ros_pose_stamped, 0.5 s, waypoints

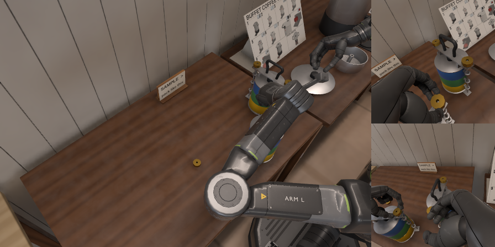R 359 -139 270, -17 74 -65, 98 7 -17, 20, tips 15 29 124, 21 65 125, 4 64 125, -12 65 121, -27 68 110. L 393 36 195, -10 -32 -94, -95 31 0, 22, tips 15 -27 124, 24 -66 125, 7 -62 125, -10 -43 56, -22 -42 51. Base. Camera 181 647 883, 43 -40 -81, -70 -72 -1
right_pose: {position: {x: 0.3593, y: -0.1391, z: 0.2705}, orientation: {x: -0.645, y: -0.641, z: -0.220, w: 0.353}}
right_gripper: {position: 0.0203}
right_thumb: {thumb_x: 0.0148, thumb_y: 0.0291, thumb_z: 0.1245}
right_index: {index_x: 0.0213, index_y: 0.0646, index_z: 0.1250}
right_middle: {middle_x: 0.0040, middle_y: 0.0642, middle_z: 0.1248}
right_ring: {ring_x: -0.0124, ring_y: 0.0650, ring_z: 0.1214}
right_little: {little_x: -0.0271, little_y: 0.0675, little_z: 0.1095}
left_pose: {position: {x: 0.3929, y: 0.0358, z: 0.1945}, orientation: {x: 0.581, y: -0.796, z: 0.101, w: 0.138}}
left_gripper: {position: 0.0217}
left_thumb: {thumb_x: 0.0149, thumb_y: -0.0272, thumb_z: 0.1239}
left_index: {index_x: 0.0243, index_y: -0.0655, index_z: 0.1251}
left_middle: {middle_x: 0.0065, middle_y: -0.0624, middle_z: 0.1251}
left_ring: {ring_x: -0.0099, ring_y: -0.0428, ring_z: 0.0561}
left_little: {little_x: -0.0217, little_y: -0.0415, little_z: 0.0514}
base: {forward: 0.0000, left: 0.0000, turn_left: 0.000}

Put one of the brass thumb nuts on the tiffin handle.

right_pose: {position: {x: 0.3590, y: -0.1390, z: 0.2706}, orientation: {x: -0.645, y: -0.640, z: -0.220, w: 0.353}}
right_gripper: {position: 0.0207}
right_thumb: {thumb_x: 0.0149, thumb_y: 0.0291, thumb_z: 0.1245}
right_index: {index_x: 0.0214, index_y: 0.0654, index_z: 0.1250}
right_middle: {middle_x: 0.0040, middle_y: 0.0643, middle_z: 0.1248}
right_ring: {ring_x: -0.0125, ring_y: 0.0651, ring_z: 0.1214}
right_little: {little_x: -0.0270, little_y: 0.0677, little_z: 0.1095}
left_pose: {position: {x: 0.3928, y: 0.0357, z: 0.1947}, orientation: {x: 0.581, y: -0.796, z: 0.101, w: 0.138}}
left_gripper: {position: 0.0275}
left_thumb: {thumb_x: 0.0145, thumb_y: -0.0239, thumb_z: 0.1243}
left_index: {index_x: 0.0243, index_y: -0.0693, index_z: 0.1249}
left_middle: {middle_x: 0.0066, middle_y: -0.0658, middle_z: 0.1255}
left_ring: {ring_x: -0.0099, ring_y: -0.0429, ring_z: 0.0558}
left_little: {little_x: -0.0213, little_y: -0.0415, little_z: 0.0516}
